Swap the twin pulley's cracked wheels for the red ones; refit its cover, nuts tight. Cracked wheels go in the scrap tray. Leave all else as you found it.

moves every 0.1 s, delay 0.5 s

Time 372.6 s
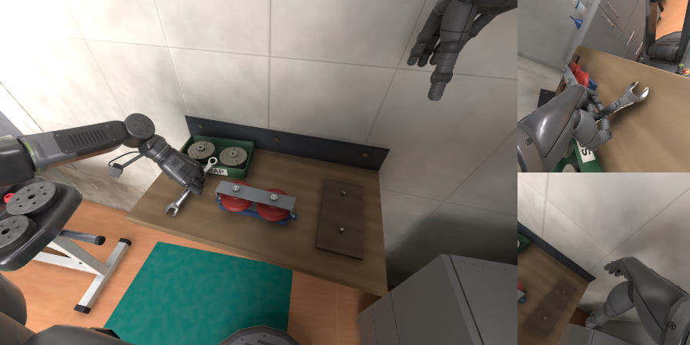C547 R567539336500600500523500597096t515488623i521606624m504606625r487607622l472604602e614524271 L454632354514597520417500556003t517468606i518442607m507457573r490460565l479461558e386561301 E514546

Lt500496499m500500497l500500498
L501500503m500500497r500499497l500499498
L503500506t500496499i501504499m500500497r500499497l500499498
L504500508m500499498
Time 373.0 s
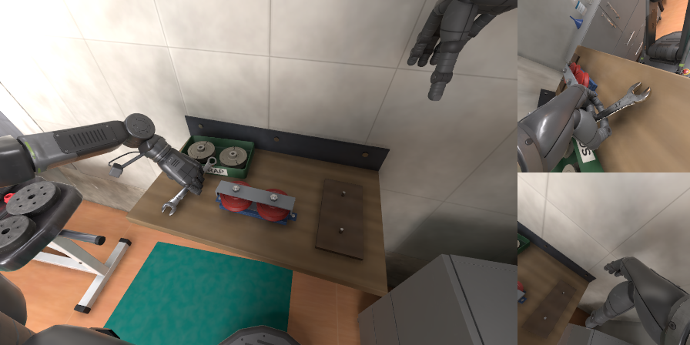C547 R567539336500600500523500597096t515488623i521606624m504606625r487607622l472604602e614524271 L454632354514597520417500556000t518463605i519447606m507457569r490460562l479460555e386561301 E514546

L504501507t500496498r500499498l500499499
L503502507t500495498i500505498m500499499l500499499
L503503505m500499499r500499499
L501503503r500498499
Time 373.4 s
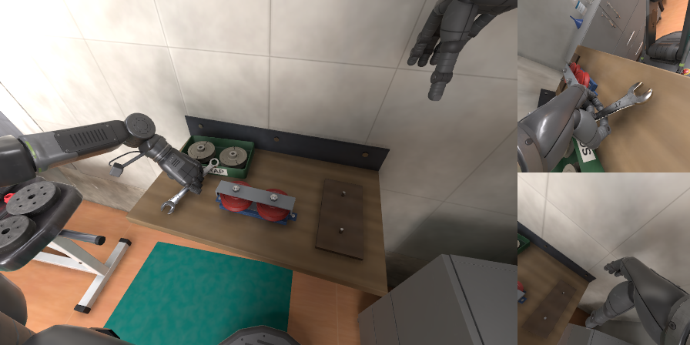C547 R567539336500600500523500597096t515488623i521606624m504606625r487607622l472604602e614524271 L454632355514597520417500556000t518461605i519449606m507457565r490459559l479460553e387562301 E514546

Lt501494497
Li501505497
hold
hold
